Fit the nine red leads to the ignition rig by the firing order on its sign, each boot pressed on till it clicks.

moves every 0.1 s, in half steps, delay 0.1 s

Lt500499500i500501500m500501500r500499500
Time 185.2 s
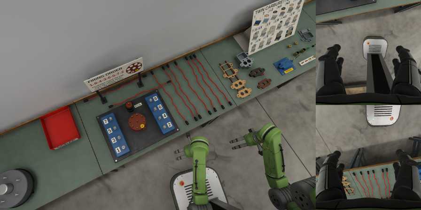C570 R638775294500600500404500471126t518426647i518574647m482574647r482426647e659740225 L557775277500600500595500530126t518574647i518426647m482426647r482574647e562740205

R506504508502498496500t500506500i500494500m500494500r500506500 L491502504501498504500t500494500i500506500m500506500r500494500
R515512526506496491500t500512500i500489500m500489500r500511500 L477508513502496511500t500488500i500512500m500512500r500488500
R527520547510492483500i500489500m500489500r500511500e490528531 L460516527502492518500t500488500i500512500m500512500r500488500e500508507
R537526569512490475500t500509499i500489499m500489499r500511499 L444520538504488527500t500491500i500511500m500511500r500489500
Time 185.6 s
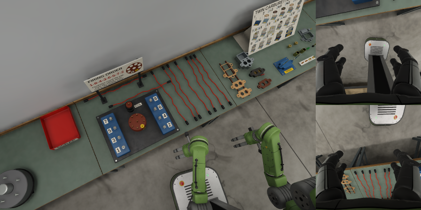C570 R641777298505600503405505469115t518435647i518566647m482566647r482435647e659741227 L553776279494600501595505532114t518565647i518435647m482435647r482565647e562741207

R542522583516488470500t500506500i500489500m500489500r500511500 L435516547506488530500t500494500i500511500m500511500r500489500
R542514587519486470500t500505500i500489500m500489500r500511500 L434510549509488530500t500495500i500511500m500511500r500489500
R540504587519486470500t500506500i500488500m500488500r500512500 L435506547511488531500t500495500i500511500m500511500r500489500
R539496582519486470500t500507500i500489500m500489500r500511500 L437498546514488531500t500494500i500511500m500511500r500489500
